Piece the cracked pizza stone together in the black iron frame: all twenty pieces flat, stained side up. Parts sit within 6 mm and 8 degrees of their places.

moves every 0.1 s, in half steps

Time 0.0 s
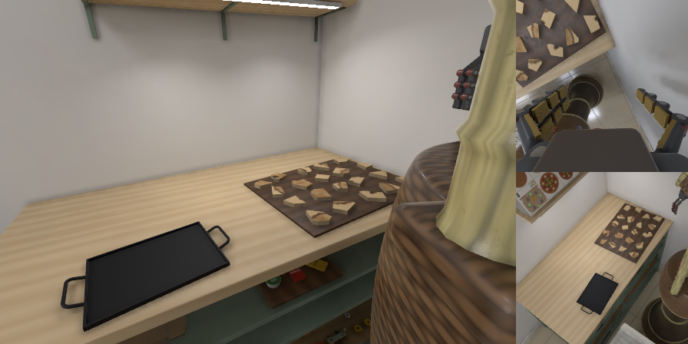C521 R640524401500600500600500504132e603380337

R497496497
R490496494
R481496488
R462496476
R438496463
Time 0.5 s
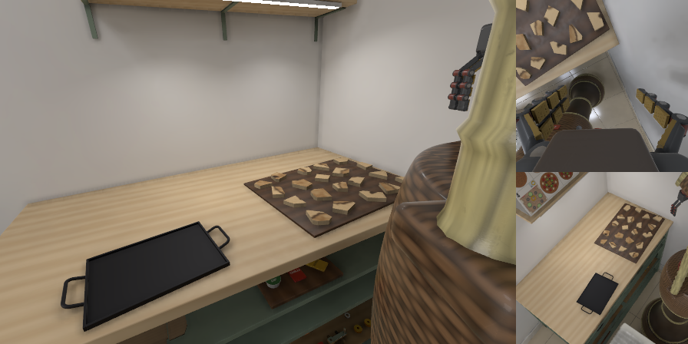C521 R636524399500600500600500504132e600378335

R414496450
R400496439
R391496437
R388498436
R393498437
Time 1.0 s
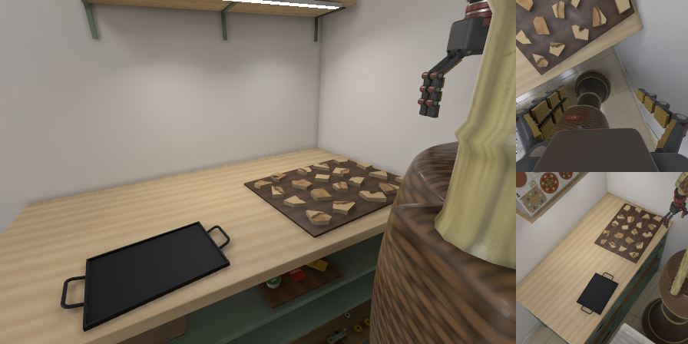C521 R606524382502600501600498504132e587372322

R398498440
R407498444
R416498450
R428496457
R440496463
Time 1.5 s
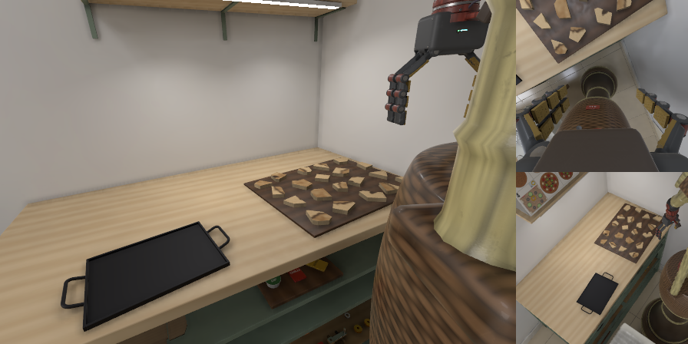C521 R583523368502600501600498504132e578369309

R452498470
R462498476
R474498484
R483496490
R492496494
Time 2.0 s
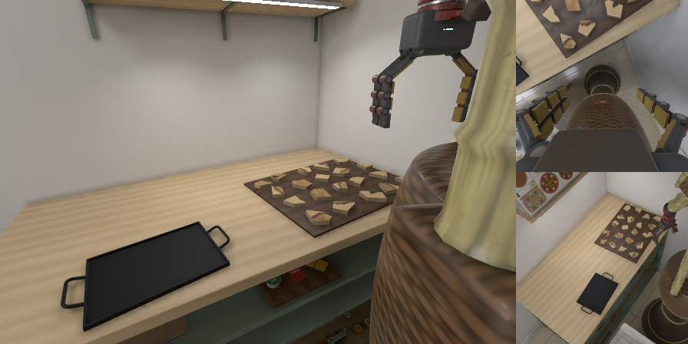C521 R574524364501600500600499504132e576368305

R499496496499500502500
R501498498
hold
hold
hold
R503496497
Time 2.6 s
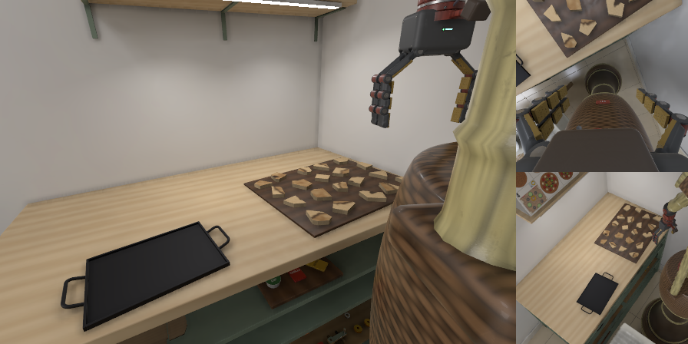C521 R574524364500600500600500504132e576368305

R505494495
hold
hold
hold
hold
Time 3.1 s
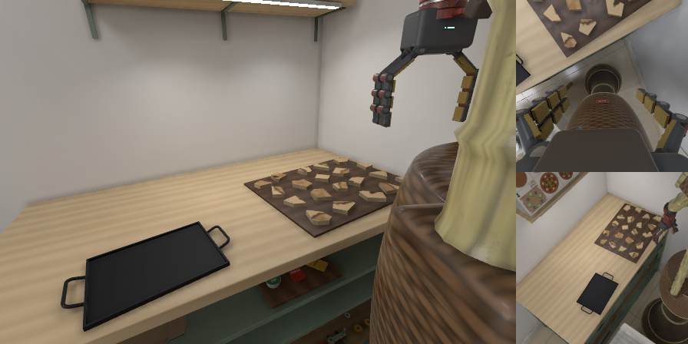C521 R575523363500600500600500504132e576368304

B505496500
B514489500
B523482500
B530476500
B535473500
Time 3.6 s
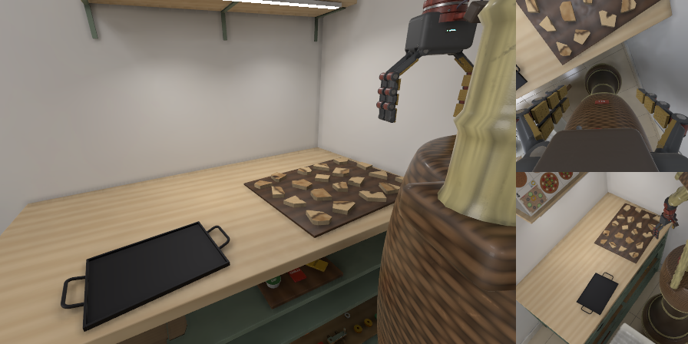C521 R583523374500600500600500504132e583368314

B537471500
B535472500
B530476500
B524482500
B515488501
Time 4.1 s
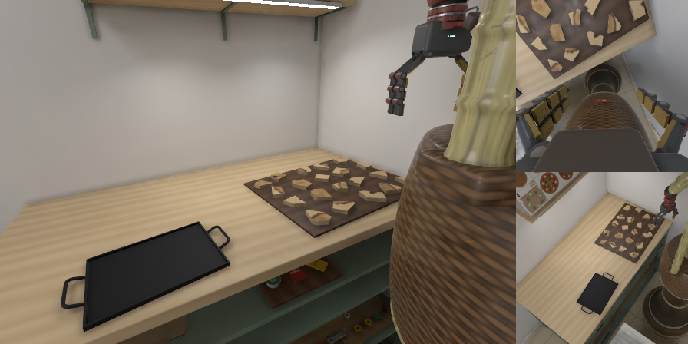C521 R595523391500600500600500504132e595368330

hold
hold
hold
hold
hold
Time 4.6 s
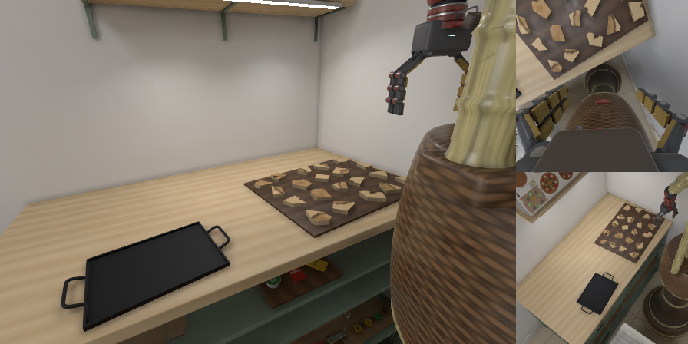C521 R595523391500600500600500504132e596368332

hold
hold
hold
hold
hold
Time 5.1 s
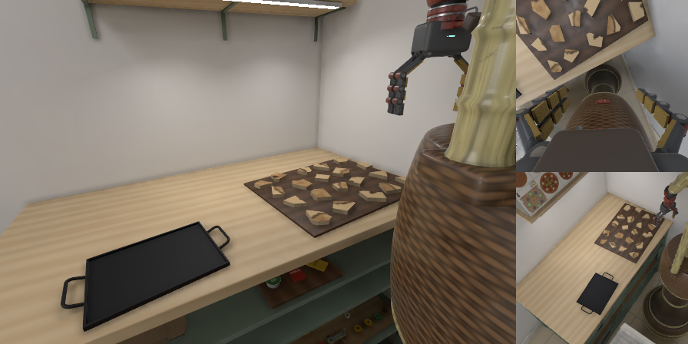C521 R595523391500600500600500504132e596368332

R496498509500502500460
R489498525500504500460
R476498549500508500460
R465498570500510500500
R451498589500510502500
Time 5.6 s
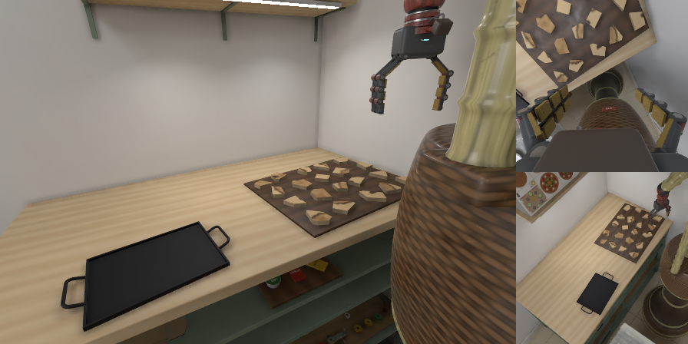C521 R589523404501600499600499497125e595370341

R444496603502512501460
R441496610502512501460
R441498610502512501460
R441502610502512501460
R441508610502512501465
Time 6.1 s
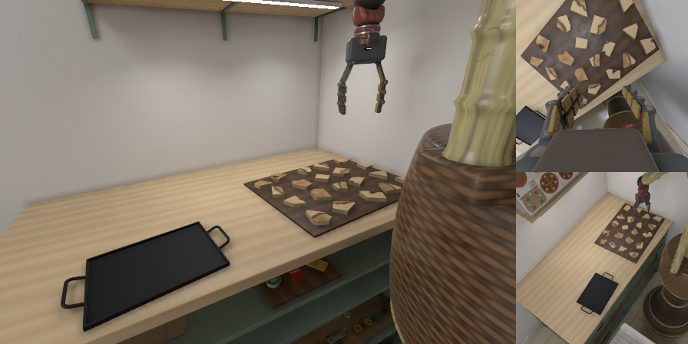C521 R572524435501600499599499486081e587377363

R446528605503510503500
R450552596503510503500
R457576582502512501500
R466594567502512501500
R476606547502512501500
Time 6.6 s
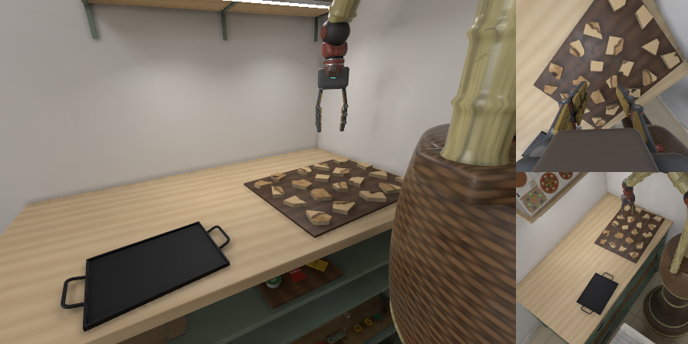C521 R560541457501600499597499477060e578394388

R484606530504512501500
R492598518504512501500
R496588511502512501500
R501576504502512501500
R502566501502512501500
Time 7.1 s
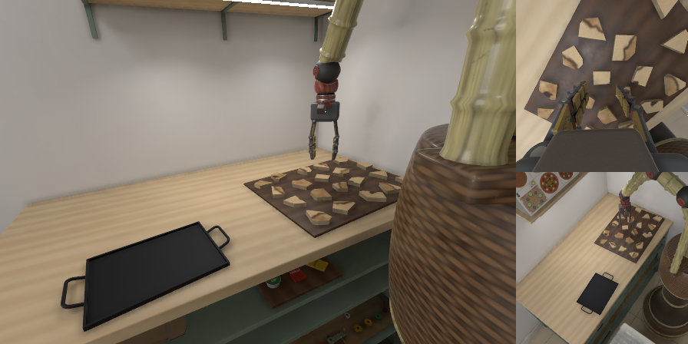C521 R557567463501600499594499466060e573413403

R504552499502508501500
R503538497502504501500
R501522498502502501500
R503514495
hold
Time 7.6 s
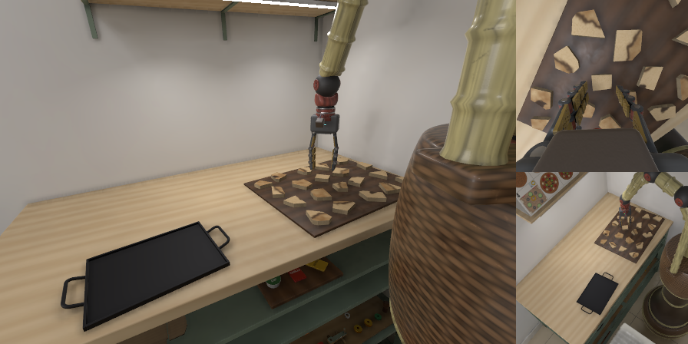C521 R557578463500600500592500461060e572420407

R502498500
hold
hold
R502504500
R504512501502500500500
